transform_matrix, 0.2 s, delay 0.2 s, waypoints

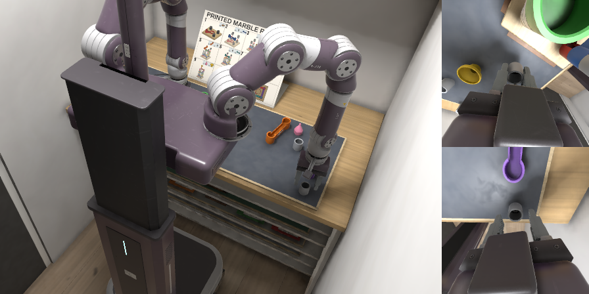R 253 -418 67, -1 1 -100, 20 -98 -1, 56. L 356 142 78, 1 0 -100, -93 -37 -1, 32. Base. Camera -679 -491 1111, 64 27 -72, 45 -89 6
right matrix: 0.980 0.198 -0.008 0.253 0.198 -0.980 0.010 -0.418 -0.006 -0.011 -1.000 0.067; gripper: 0.056
left matrix: 0.369 -0.929 0.011 0.356 -0.929 -0.369 -0.001 0.142 0.005 -0.009 -1.000 0.078; gripper: 0.032
base: 0.000 0.000 0.000

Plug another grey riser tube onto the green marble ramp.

right matrix: 0.980 0.198 -0.007 0.253 0.198 -0.980 0.011 -0.419 -0.005 -0.012 -1.000 0.067
left matrix: 0.361 -0.933 0.000 0.311 -0.933 -0.361 -0.002 0.097 0.001 0.001 -1.000 0.148; gripper: 0.022
base: 0.000 0.000 0.001
